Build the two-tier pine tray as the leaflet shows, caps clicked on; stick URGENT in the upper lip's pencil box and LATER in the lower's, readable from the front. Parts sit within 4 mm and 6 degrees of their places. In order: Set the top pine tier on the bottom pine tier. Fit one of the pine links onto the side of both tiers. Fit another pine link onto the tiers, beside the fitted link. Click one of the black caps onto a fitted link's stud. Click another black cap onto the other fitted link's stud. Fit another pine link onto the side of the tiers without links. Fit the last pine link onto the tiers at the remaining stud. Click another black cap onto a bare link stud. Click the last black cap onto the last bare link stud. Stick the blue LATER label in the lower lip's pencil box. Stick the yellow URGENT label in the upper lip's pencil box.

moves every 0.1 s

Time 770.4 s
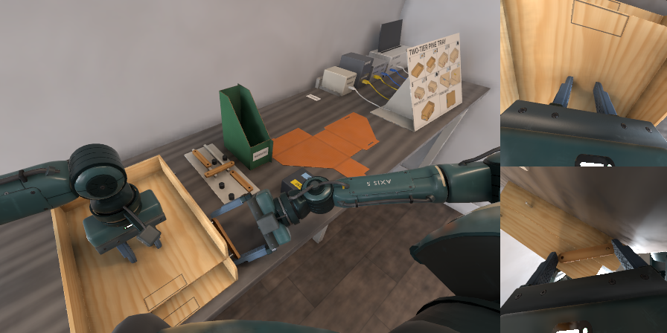C542 R490612315411540479544567441100e606562310 L451610308500600500421500438039e392550261 E477542

R498501502
R497500503
hold
R498500502
R499499502
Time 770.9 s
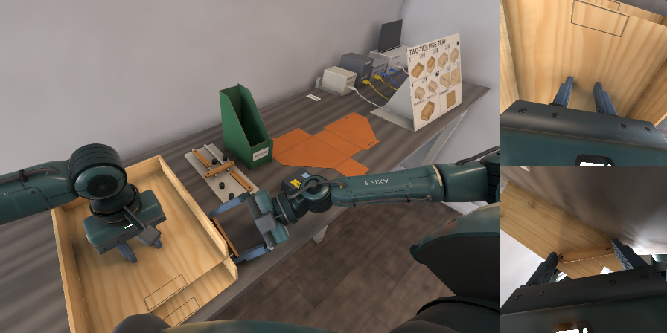C542 R489612316411540479544567441100e605562311 L451610308500600500421500438039e392550262 E477542

R499498502
R500499500
R501500499
R501501499
R499502498
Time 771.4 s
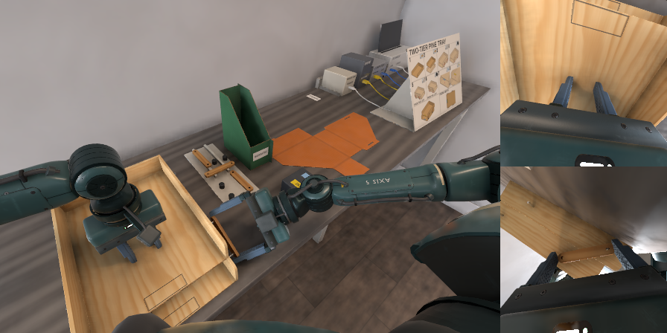C542 R489611316411540479544567441100e606561311 L451610308500600500421500438039e392550262 E477542

R498501498
R497501498
hold
hold
R501501501
